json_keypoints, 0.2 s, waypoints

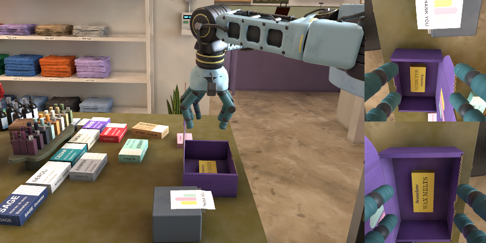R 467 -158 178, 2 9 -100, -99 15 -1, 64, tips 19 -40 131, 19 40 131, -19 41 131, -19 -40 131. L 535 102 256, -2 -17 -99, 99 -13 0, 57, tips 19 38 131, 19 -36 131, -19 -36 131, -19 36 131. Base. Camera 679 800 512, -12 -93 -35, -99 12 2
{"right": {"points": [463.8, -169.0, 297.1, 508.3, -164.4, 178.0, 424.9, -152.1, 177.2], "thumb": [18.6, -40.3, 130.6], "index": [18.6, 40.2, 131.0], "middle": [-18.6, 40.6, 131.3], "ring": [-18.6, -40.0, 131.1]}, "left": {"points": [537.8, 122.9, 374.4, 573.5, 97.5, 256.2, 496.9, 107.4, 256.1], "thumb": [18.6, 37.7, 130.9], "index": [18.6, -35.8, 131.2], "middle": [-18.6, -35.8, 131.2], "ring": [-18.6, 35.9, 131.1]}, "base": [0.0, 0.0, 0.000]}

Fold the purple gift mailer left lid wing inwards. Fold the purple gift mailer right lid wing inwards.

{"right": {"points": [455.0, -226.4, 339.8, 499.2, -214.7, 221.0, 415.7, -202.4, 221.2], "thumb": [18.6, -40.4, 130.5], "index": [18.6, 39.9, 131.0], "ring": [-18.6, -40.9, 131.1]}, "left": {"points": [538.6, 121.3, 373.9, 577.6, 95.7, 255.7, 494.5, 106.3, 255.6], "thumb": [18.6, 40.3, 130.8], "index": [18.6, -40.5, 131.2], "middle": [-18.6, -40.5, 131.2], "ring": [-18.6, 40.6, 131.2]}}
